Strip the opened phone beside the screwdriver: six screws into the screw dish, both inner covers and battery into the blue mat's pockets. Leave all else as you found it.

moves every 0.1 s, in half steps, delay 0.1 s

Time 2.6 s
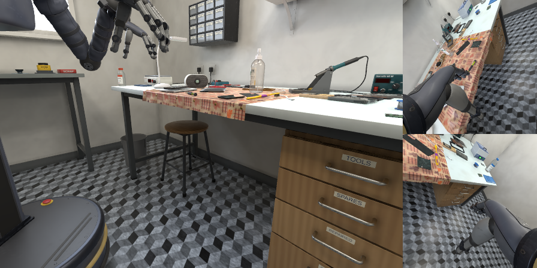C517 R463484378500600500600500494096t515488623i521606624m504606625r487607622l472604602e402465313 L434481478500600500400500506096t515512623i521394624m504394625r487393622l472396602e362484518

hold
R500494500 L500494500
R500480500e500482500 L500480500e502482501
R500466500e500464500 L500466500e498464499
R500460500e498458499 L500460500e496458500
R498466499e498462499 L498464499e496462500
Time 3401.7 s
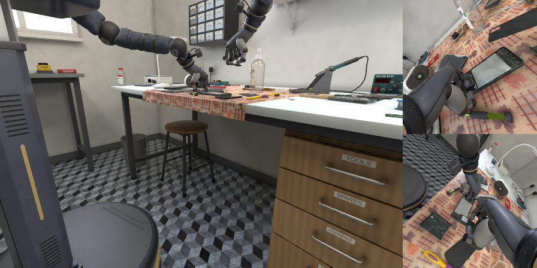C517 R532492465505600494430508571008t518531606i518563608m506544565r490542558l478541552e531415382 L498522492503600503428504431005t518467605i518439608m507456570r490460562l479460557e401458491

Lm500500497r500500497l500500498
hold
L500500500m500500497r500499497l500499498
L500498500
L500496500m500500497r499499498l500499498
Rt499503498i501496499r500501499 L500494500
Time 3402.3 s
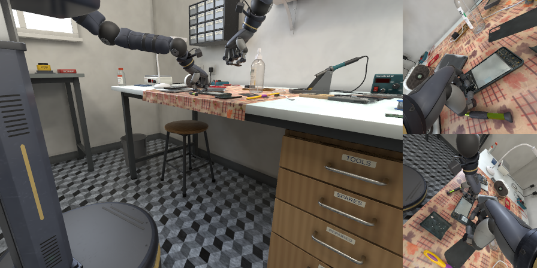C517 R532492465505600494430508571008t518531606i518563608m506544565r490542558l478541552e531415382 L498521492503600503428504431005t518467606i518439608m507456565r491459558l479459553e401458491

L500492500
L500492500t500495498m500499499r500498499l500499499
Rt501502500i500497499 L500492500
L500494500
Rt501503502i500497502m500499510r500498509l500498508 L499496502
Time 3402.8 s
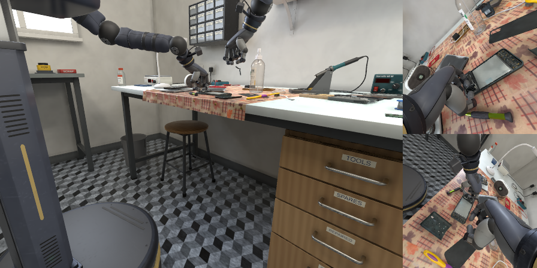C517 R532492465505600494430508571003t517534605i519558606m506544565r490542557l478541552e531415382 L498520492503600503428504431006t518468606i518439608m507455563r490457556l478458551e401458491

Ri500497502 L499496502
Rt500503501i500497501 L500498500
Rt499503500i500495500
Rt499503500
Rt500504500l501500500
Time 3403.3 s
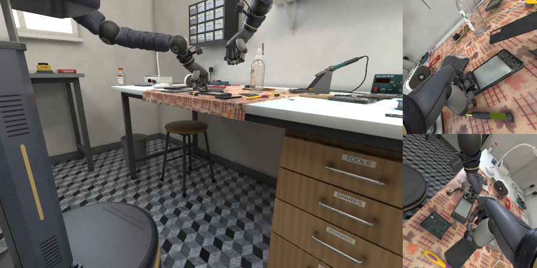C517 R532492465505600494430508571000t518537607i519554608m507543574r490540566l478539560e531415382 L498519492503600503428504431006t518468606i518440608m507455562r490457556l478458551e401457492

Rt500504500
Rt500502499i500499499
Rt501502498i501496498m500500499r500500499l500500499
Rt501502498m500500497r500500497l500500497
hold
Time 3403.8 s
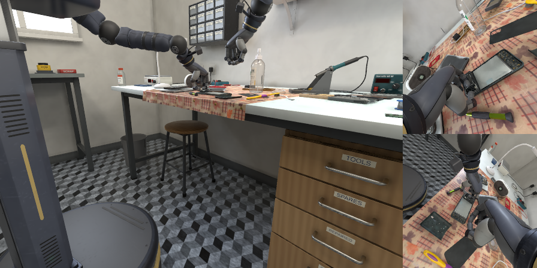C517 R532492465505600494430508571000t517540606i519552608m507543574r490540566l479539560e531415382 L498519492503600503428504431006t518468606i518440608m507455562r490457556l478458551e401457492

Rt500502499m500500497r500500497l501500497
Rm500500497r500501497l501501498
Lt499494496
Rm500501498l500501499
Rt500502499i500498499
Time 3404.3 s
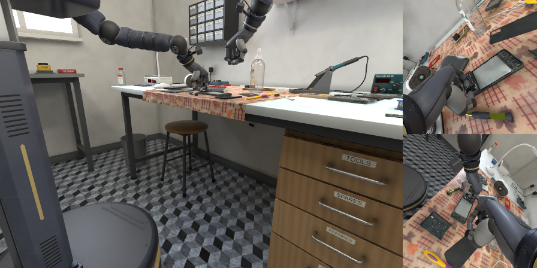C517 R532492465505600494430508571000t517540606i520551608m507543569r490541561l479540556e531415382 L498519492503600503428504431006t518468606i518439608m507455562r490457556l478458551e401457492

hold
Rt500501499
hold
hold
hold
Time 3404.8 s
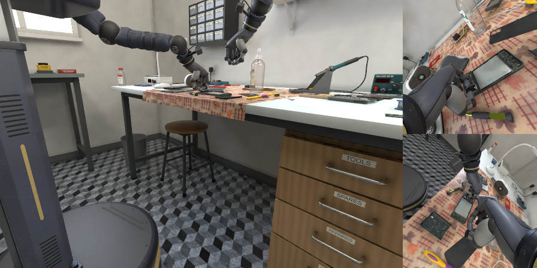C517 R532492465505600494430508571000t517539606i519551608m507544568r490541561l479540555e531415382 L498519492503600503428504431006t517467606i518439608m507455562r490457556l478458551e401457492

hold
Re499520494
Re498532489
Re497536491
Re495534492
Re495530492
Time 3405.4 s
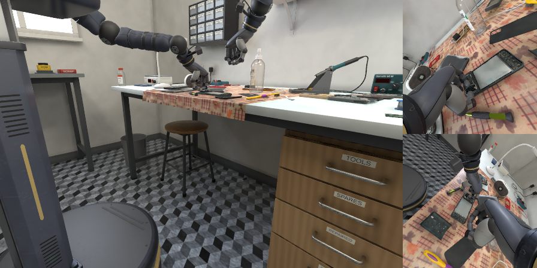C517 R532492465505600494430508571000t517539606i519551608m507544568r490541561l479540555e531420380 L498519492503600503428504431006t517467606i518439608m507455562r490457556l478458551e401458492

Re496528495
Re495530497
Re492538495
Re491540496
Re491536499
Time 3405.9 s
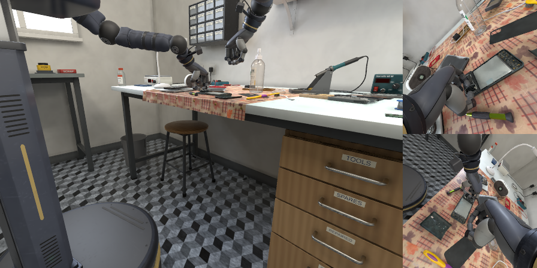C517 R532492465505600494430508571000t517539606i519551608m507544568r490541561l479540555e529429378 L498519492503600503428504431006t517467606i518439608m507455562r490457556l478458551e401457492

Re491532499
Re489536502
Re486542503
Re485542505
Re484540506
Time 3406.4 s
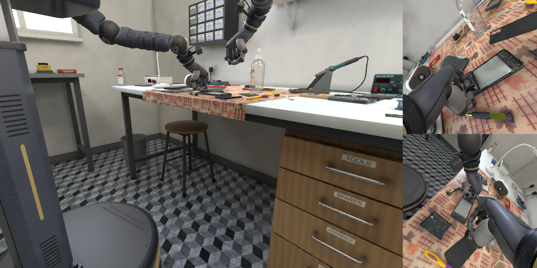C517 R532492465505600494430508571000t517539606i519551608m507544568r490541561l479540555e526440378 L498519492503600503428504431006t517467606i518439608m507455562r490457556l478458551e401457492

Re482542510
Re480544513
Re478546516
Re475546520
R497500493500502500500i501499499e475544510
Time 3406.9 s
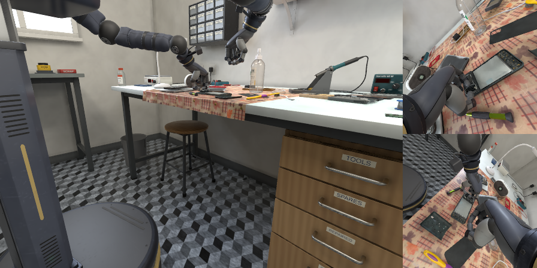C517 R532492465505600494431508572000t517539606i519551608m507544568r490541561l479540555e521452381 L498519492503600503428504431006t517467606i518439608m507455562r490457556l478458551e401457492

R485496460500516500500t500500499i500501499m500500501r500500501l500499501e480528454
R473492423503530499500t500497500i499505500m500499503r500500502l500500502e484504392
R467488407504534500500t500496500i499508500m500500505l500500502e482484369
R466488409503534502500i499507500m500499504r500500502l500500502e475476377
R467490415502534501500m499500502r500500502e454498394
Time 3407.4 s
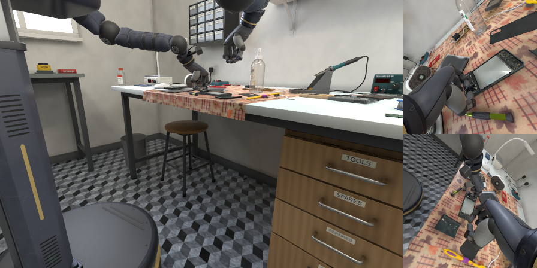C517 R527491451504600495445506583000t517537606i519555608m507543571r490541563l478540557e515456363 L498519492503600503428504431006t517467606i518439608m507455562r490457556l478458551e401458492

R466492416502534501500m499500502r500500502l500500501e427530410
R466494409503534502500m500500501l501500501e409536415
R466492405502536504500r500499501e401530417
R467492403501536503500r500499501e393526426
R468496406502536501500l500499501
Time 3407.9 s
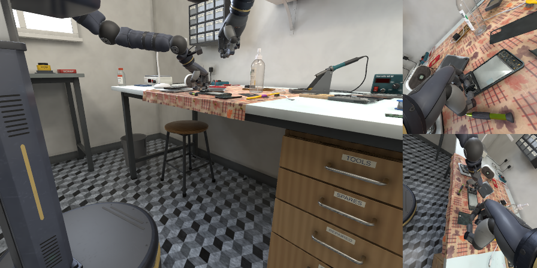C517 R518488427501600498476502597001t517535606i518560608m506543574r490541565l479540559e494461337 L498519492503600503428504431006t517467606i518439608m507455562r490457556l478458551e401457492

R469510416502536501500
R472528425502536501500
R479556441504530500500
R485584457507524497500
R491600470506520494500
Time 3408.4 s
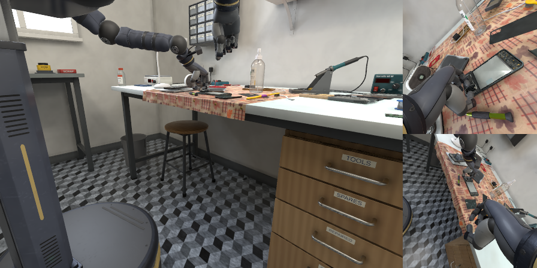C517 R511493405501600502509498600001t517535606i518560608m507543574r490540566l478539560e460467324 L498519492503600503428504431006t517467606i518439608m507455562r490457556l478458551e401457492

R493604481506518494500
R494606487506518494500e431514518
R493606488506518494500e455498504
R494606487508518495500e472492496
R494604487508518495500e485494497
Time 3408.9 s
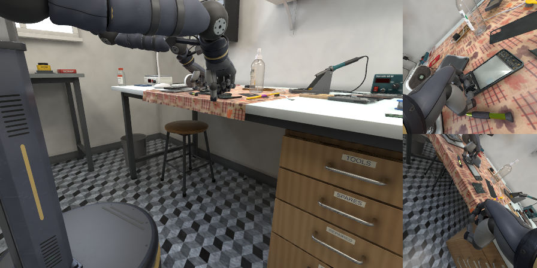C517 R509522400507599507527491596001t517535606i518560608m507543574r490540566l478539560e438470327 L498519492503600503428504431006t517467606i518439608m507455562r490457556l478458551e401458492

R494604487506518494500e498494496
R496604488506516494500e502504504
R496604488507516493500e506514513
R496602488507518493500e516516513
R498572489505514496500e515512510
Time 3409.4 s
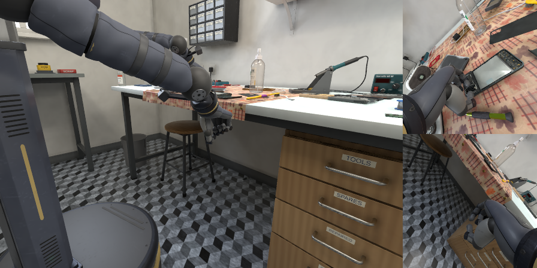C517 R508551396513598513541483590001t517535606i518560608m507543574r490540566l478539560e437470328 L498519492503600503428504431006t517467606i518439608m507455562r490457556l478458551e401458492

R500528496
hold
hold
hold
hold
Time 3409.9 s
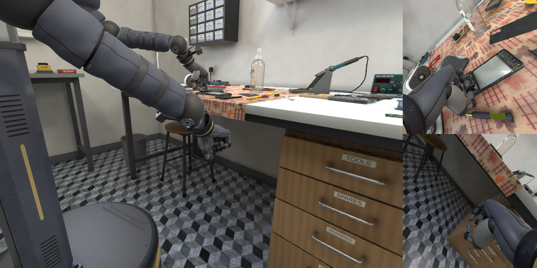C517 R508561395516598514546480586001t517535606i518560608m507543574r490540566l478539560e439472329 L498519492503600503428504431006t517467606i518439608m507455562r490457556l478458551e401458492

R500498500
hold
hold
R504462500496496502500e507482481 L500490500
R509426501494494506500 L500480500
R512416500494494506500 L500476500
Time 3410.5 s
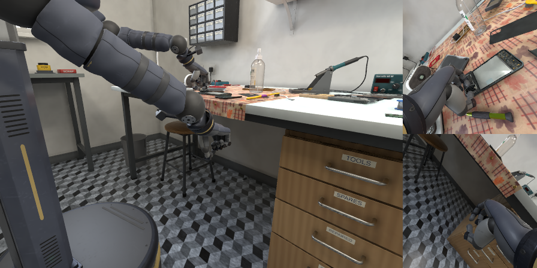C517 R508557395515598513545482587001t517535606i518560608m507543574r490540566l478539560e440470327 L498518492503600503428504431006t517467606i518439608m507455562r490457556l478458551e401457492

R511418498494494506500 L498478499
R512416500494492506500 L499478502
R512416500494492506500 L499476502
R512418500493492507500e523476479 L499466502
R512418500493492507500e527476480 L500452504
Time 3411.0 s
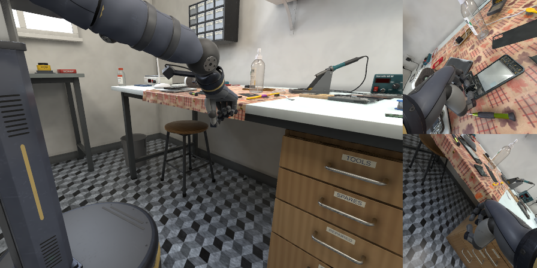C517 R511534395509599508540489591001t517535606i518560608m507543574r490540566l478539560e442463320 L498512492503600503428505431006t517467606i518439608m507455562r490457556l478458551e400455494

R511416502496494507500e527480484 L498446506e503466525
R509418504496494507500e520498499 L497446505e503456528
R511420512493492507500e522520514 L496446507e501460524
R511424524493492507500e542520515 L492448509e496468521
R512434541495494504500e561512513 L483452515500496500500e491468525
